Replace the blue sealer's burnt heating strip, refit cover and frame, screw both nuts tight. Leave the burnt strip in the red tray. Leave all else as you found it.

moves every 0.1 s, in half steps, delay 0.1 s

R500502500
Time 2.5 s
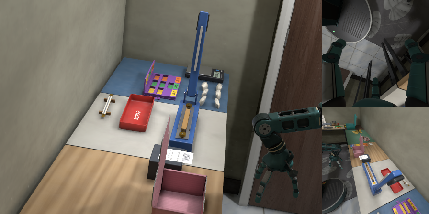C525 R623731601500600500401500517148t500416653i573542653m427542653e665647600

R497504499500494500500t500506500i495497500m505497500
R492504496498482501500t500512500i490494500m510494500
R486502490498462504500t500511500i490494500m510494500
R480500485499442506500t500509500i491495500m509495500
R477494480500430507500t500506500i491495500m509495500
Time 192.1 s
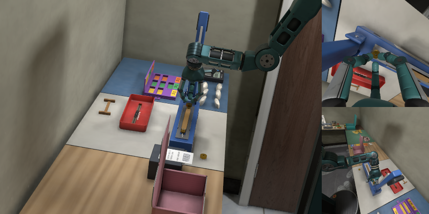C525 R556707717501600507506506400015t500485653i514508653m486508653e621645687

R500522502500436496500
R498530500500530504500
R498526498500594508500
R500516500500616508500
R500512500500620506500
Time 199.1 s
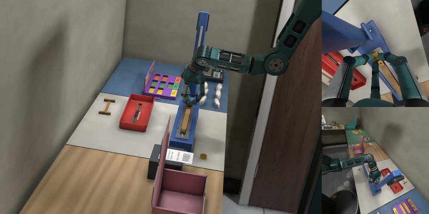C525 R556710717501600507529506405014t500485653i514508652m487508651e625646687

R500518500500610508500m500500501
R500512500500618506500m499501502
R500510500500620506500t500504498i496498498m502499499
R500504502502604504500t500509496i490494495m508495496
R500484500500522498500t500513494i485491492m513492492
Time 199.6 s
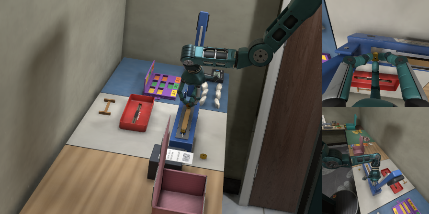C525 R556710717500600507434505425011t500488651i513508651m487507651e608639690

R500468500500434494500t500512494i483490491m516491491
R502478500500392494500t500493503i503502503m495503504
R506500500500384492500
R504514500500384492500
R500516500500392494500m497502501
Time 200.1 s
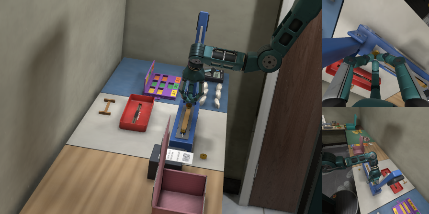C525 R557707717501600506517506402012t500485652i512507652m488507652e623646687

R498510502500432496500
hold
hold
hold
hold
hold
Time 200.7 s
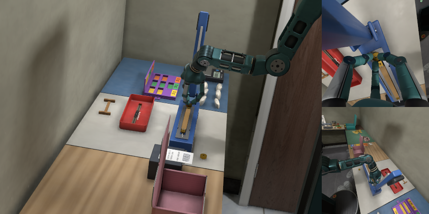C525 R556709718501600507545506411014t500485652i513507653m487508652e628647687

R502516498500548504500
R500528498500598506500
R500520500502616506500
R502516502500618506500m498501502
R500512502500618504500m498501503
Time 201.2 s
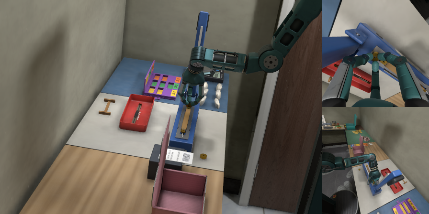C525 R556710717499600507478507403013t500485652i513507652m488507651e615642688

R500506502500602504500m498501503
R502488500500518498500m497502503
R502472500500432494500
R502480500500392492500m499501500
R504500498500384492500m501500499
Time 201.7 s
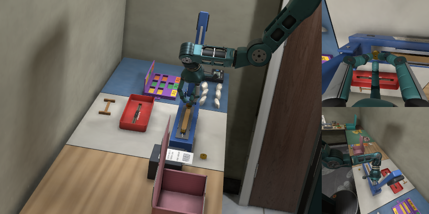C525 R556706718501600506463506407015t500485652i513508653m486508654e616643688

R504514498500384492500
R500518500500400494500
R498526502500482500500
R498530500500570506500
R500520500500610508500
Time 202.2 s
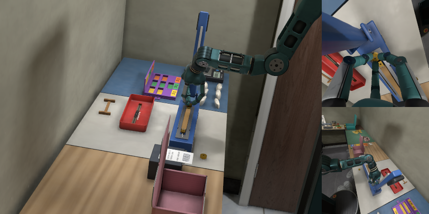C525 R556710717501600507521506403014t500485652i514508653m487507651e622645687

R500514500500618506500
R500510502500618504500m499501502
R500504502500604504500
R500486502502522500500
R500470500500434494500
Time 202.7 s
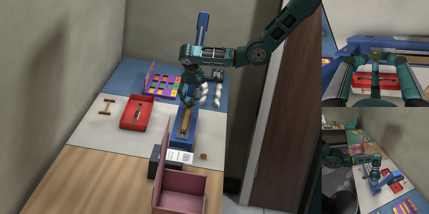C525 R556709717500600506433505426014t500485652i514508653m487507653e609639690

R504480498500394492500
R506500498500384492500
R504514500500382492500m500500499
R500518502500400494500
R500526502500482500500
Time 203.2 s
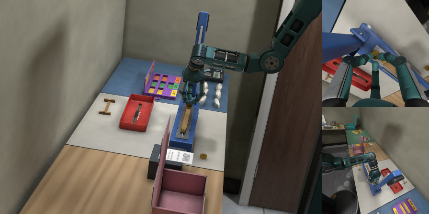C525 R557708717501600507526506404014t500485652i513508653m486508653e626647687

R500530500500570506500
R500522500500610506500
R500516500500618506500m498501503
R500512500500620506500
R500506502500604504500m497502503
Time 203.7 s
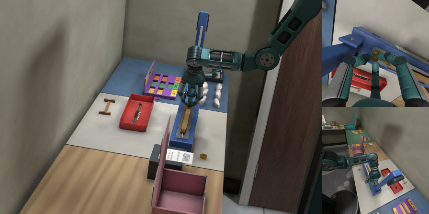C525 R556710717499600506458506409012t500485652i513508652m489507651e611640689

R502488502500522498500m496502503
R502472500500434494500m496503503
R504480498500394492500m499501501
R506500498500386492500m501500499
R504514500500384492500
